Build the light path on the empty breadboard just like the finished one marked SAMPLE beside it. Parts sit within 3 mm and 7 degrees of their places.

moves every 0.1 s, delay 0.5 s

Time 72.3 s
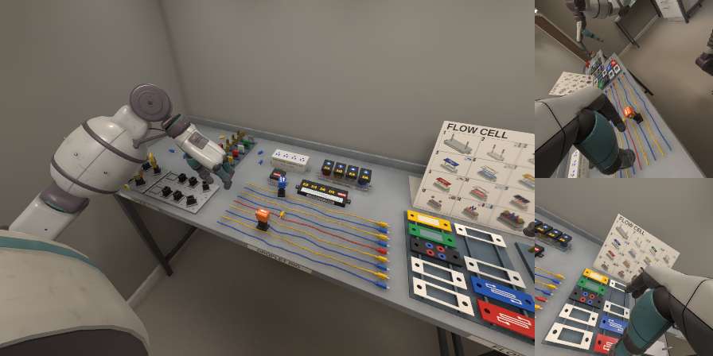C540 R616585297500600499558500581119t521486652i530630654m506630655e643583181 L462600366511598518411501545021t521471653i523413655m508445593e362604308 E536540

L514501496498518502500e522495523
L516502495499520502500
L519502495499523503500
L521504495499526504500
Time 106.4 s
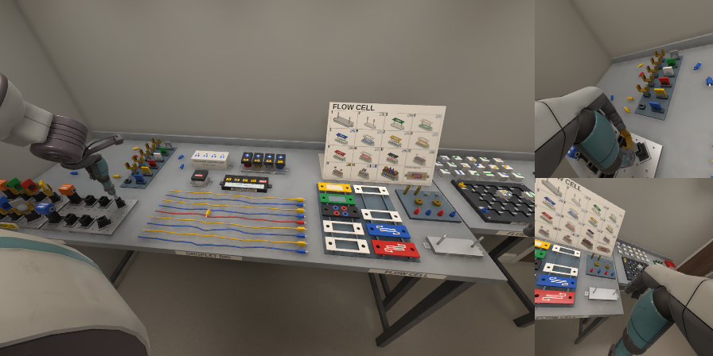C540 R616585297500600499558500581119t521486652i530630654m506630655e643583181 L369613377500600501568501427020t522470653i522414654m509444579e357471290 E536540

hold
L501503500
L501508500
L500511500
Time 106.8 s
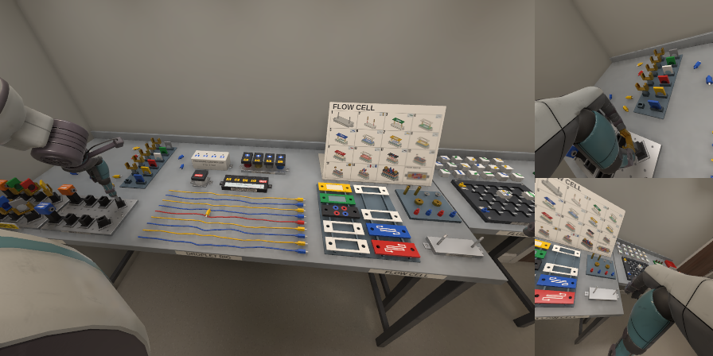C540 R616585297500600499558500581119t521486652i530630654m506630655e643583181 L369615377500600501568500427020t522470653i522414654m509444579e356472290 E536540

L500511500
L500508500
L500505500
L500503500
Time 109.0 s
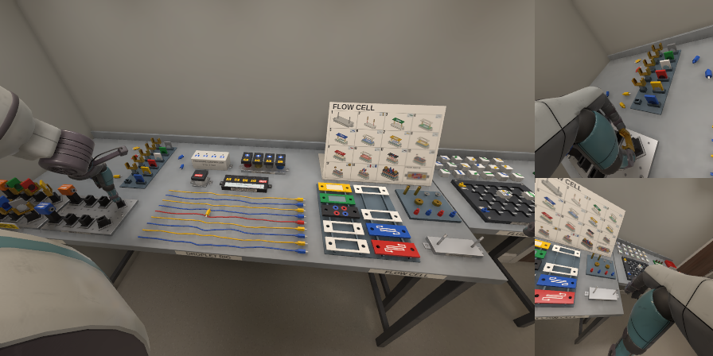C540 R616585297500600499558500581119t521486652i530630654m506630655e643583181 L369621377500600501568501427022t521471653i522412654m509444579e354477293 E536540

L499484506500497500500t500503500i499497500m500501509
L497483513500492500500i500498500m499500507e511490506
L494488528500485500500t500502500
L492494541499480500500m500499503
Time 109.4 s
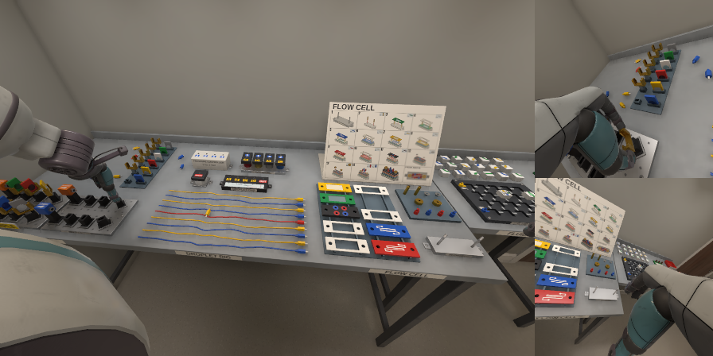C540 R616585297500600499558500581119t521486652i530630654m506630655e643583181 L369621377500600501568501427025t521473653i522411654m509445579e354477293 E536540

L491499549499476500500
L490500551500475501500
L490501550500475501500
L490501549500475501500
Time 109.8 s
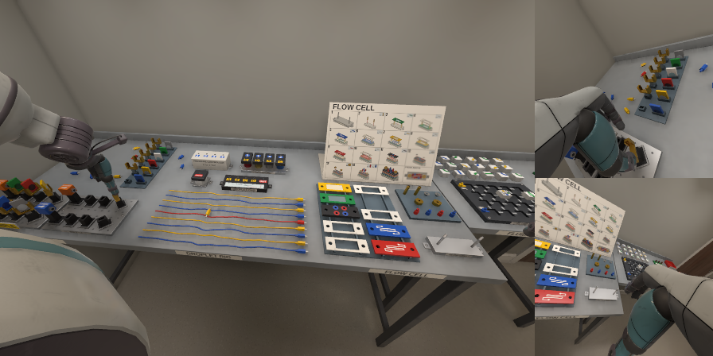C540 R616585297500600500558500581119t521486652i530630654m506630655e643583182 L368614381500600502574501432028t521476653i522408655m509446591e357473293 E536540

L491502545500476501500
L492504540500480501500
L494506527500487501500
L496507513501493500500
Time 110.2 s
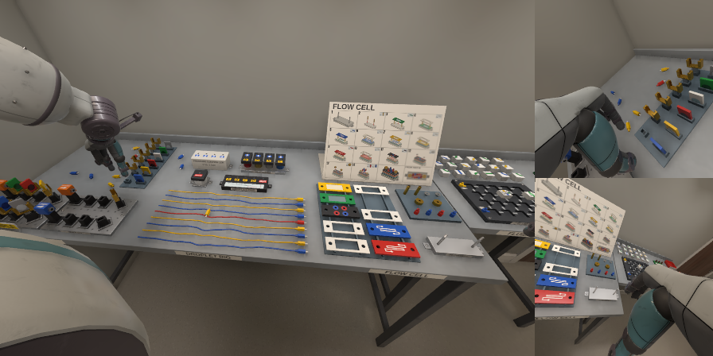C540 R616585297500600499558500581119t521486652i530630654m506630655e643583181 L364613398500600501590500457030t521477653i522407655m509445593e358482306 E536540

L499504504501497500500
hold
hold
L500500500
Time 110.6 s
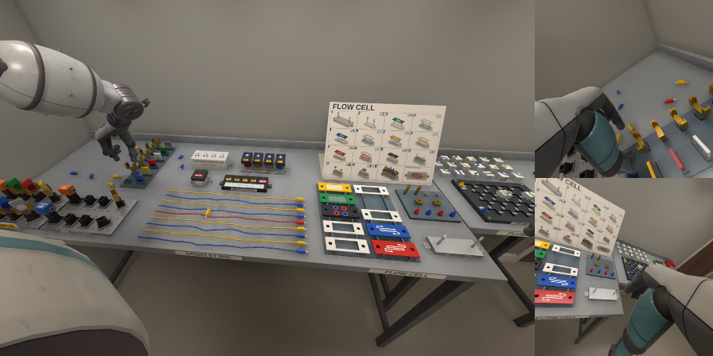C540 R616585297500600499558500581119t521486652i530630654m506630655e643583181 L360614419500600500600500493030t521477653i522407655m509445593e357502320 E536540

L500501500
L500504500e502499502
L500508500
L500513500
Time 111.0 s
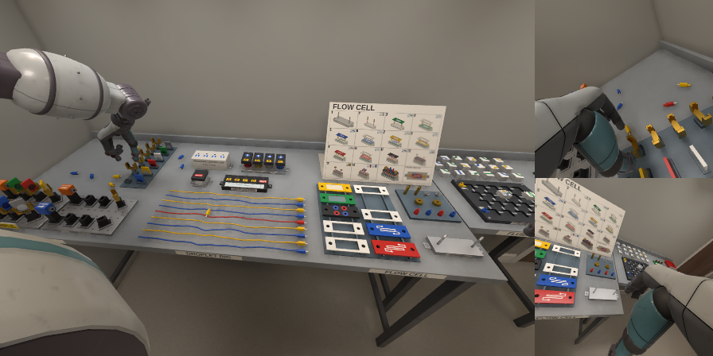C540 R616585297500600499558500581119t521486652i530630654m506630655e643583181 L360615421500600500600500497030t521477653i522407655m509445593e357508323 E536540

L500516500t500498500i500501500
L499514500t500495500i500504500
L499508500501500501500
L500504500t500496500i500504500
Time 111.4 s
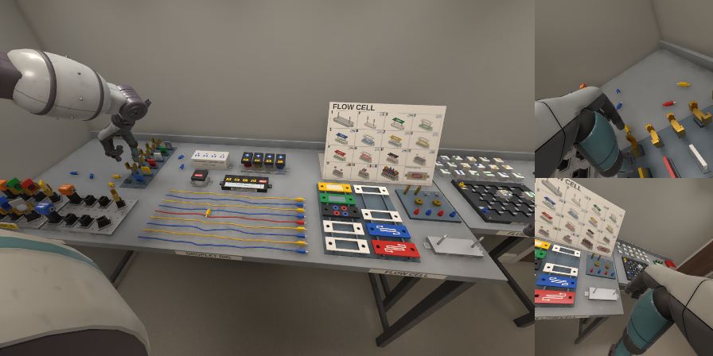C540 R616585297500600499558500581119t521486652i530630654m506630655e643583181 L360616421500600500600500497030t521477653i522407655m509445593e357508323 E536540

Lt500496500i500504500
Li500504500
Lt500501500i501504500
L500499500t500499500i500502500
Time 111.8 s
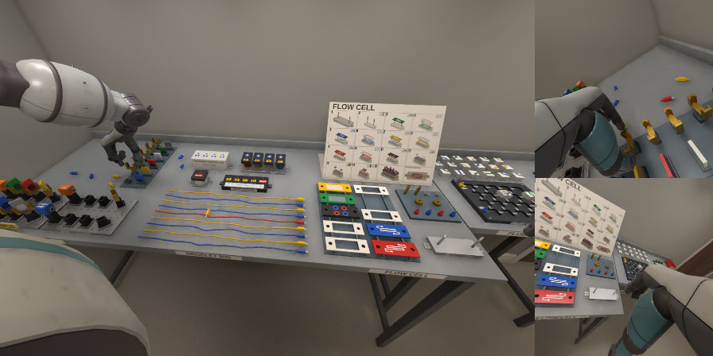C540 R616585297500600499558500581119t521486652i530630654m506630655e643583181 L360622421500600500600500497026t521474653i522409655m509445593e357512324 E536540

L500493500t501495499i501505499m500500498
L500486499t501490498i501507498m500501496
L501474497500499500500t501490498
L501464492500497500500t501490498i501508498m500500496
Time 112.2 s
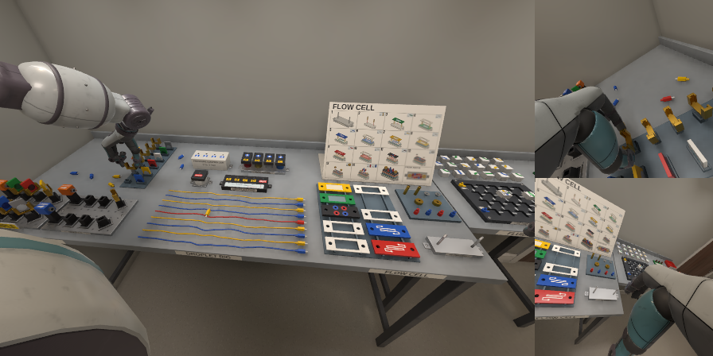C540 R616585297500600499558500581119t521486652i530630654m506630655e643583181 L360623421499600501600501497021t521471653i522413655m509445593e357513324 E536540

L503459480500493500500m500500496
L504462465499489500500m500500496
L505471454499485500500i501509499m500500496
L506481448499482499500
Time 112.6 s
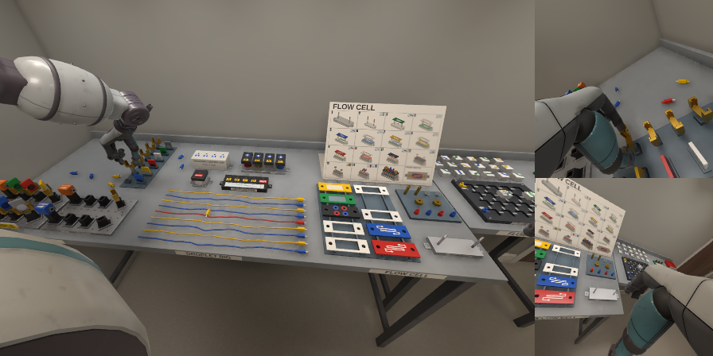C540 R616585297500600499558500581119t521486652i530630654m506630655e643583181 L360619421499600501600501497020t522470653i523414654m509446590e357510324 E536540

L506490446499480499500m500500496
L506495445499480500500
L507500444498480500500m500500497
L507503443498480500500m500499498
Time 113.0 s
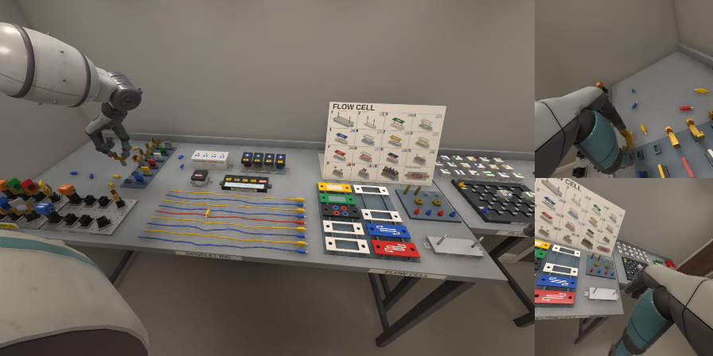C540 R616585297500600499558500581119t521486652i530630654m506630655e643583181 L361603410499600501600501509019t522470653i523414654m509446585e358496318 E536540

L506507443498481499500
L506511445499481499500
L505520452499483500500
L504526462498487500500
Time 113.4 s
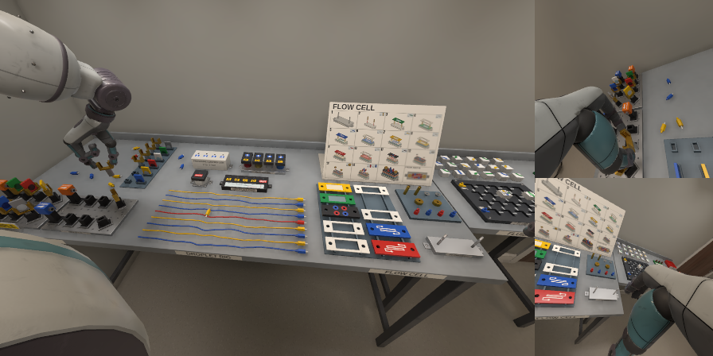C540 R616585297500600499558500581119t521486652i530630654m506630655e643583181 L363599387499600502593500537019t522470653i523414655m509446581e358484308 E536540

L503526478498492499500
L501520492
L501511498499499500500
hold
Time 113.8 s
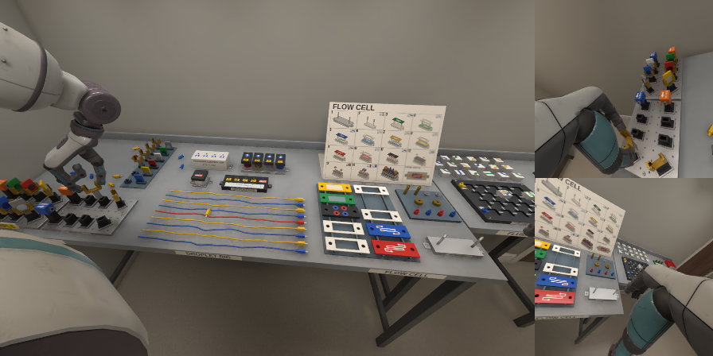C540 R616585297500600499558500581119t521486652i530630654m506630655e643583181 L366603364499600502580500561020t522470653i523414655m509445579e358477300 E536540

hold
hold
L501501500500501501500
L501502500501501502500
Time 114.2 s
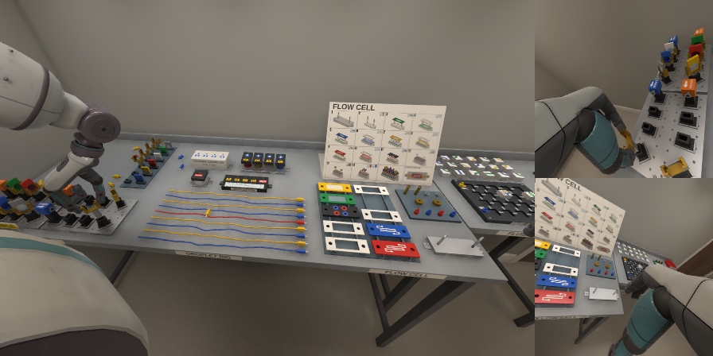C540 R616585297500600499558500581119t521486652i530630654m506630655e643583181 L367612356499600501573500568020t522470653i523414655m509445579e357479300 E536540

L501503500
L500504500
L500505500
L500505500
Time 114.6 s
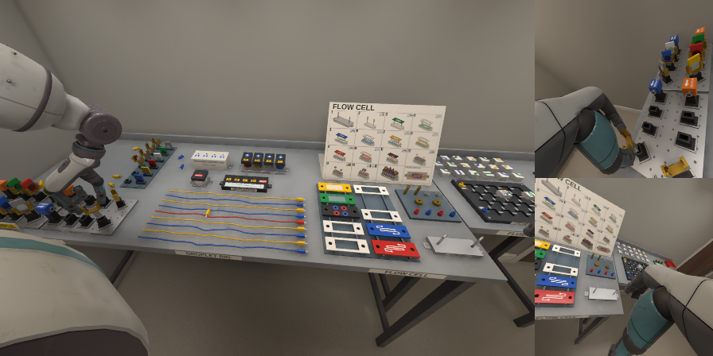C540 R616585297500600499558500581119t521486652i530630654m506630655e643583181 L367613356499600500573500568020t522470653i523414655m509445579e357480302 E536540

L500503500
hold
hold
L500503500e506497506
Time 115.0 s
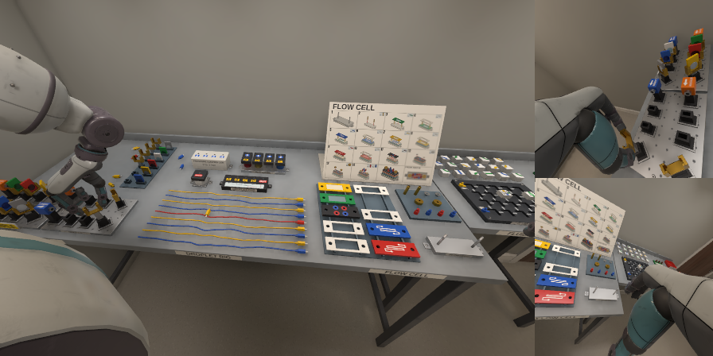C540 R616585297500600499558500581119t521486652i530630654m506630655e643583181 L367614356497600501574501568020t522470653i523414655m509445579e357481302 E536540

L500507500e511495511
L501510500e514494514
L501510500e516494515
L500508500e513495512
